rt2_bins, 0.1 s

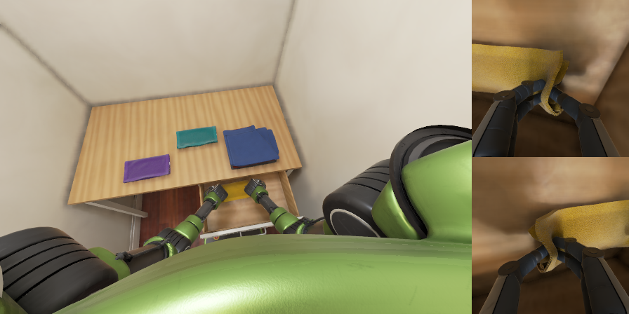R 366 -165 708, 26 23 -94, -2 97 23, 3, tips 0 -9 146, 12 12 147, -12 11 147. L 376 40 706, 24 -25 -94, 11 97 -23, 3, tips 0 5 145, 12 -15 147, -12 -15 147. Base. Head -12 64. Camera 93 -13 1772, 43 -9 -90, -21 -98 0

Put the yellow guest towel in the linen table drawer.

0 128 128 127 128 128 128 255 128 128 128 128 128 128 128 128 128 128 128 127 128 128 128 255 128 128 128 128 128 128 128 128 128 128 128 128 128 128
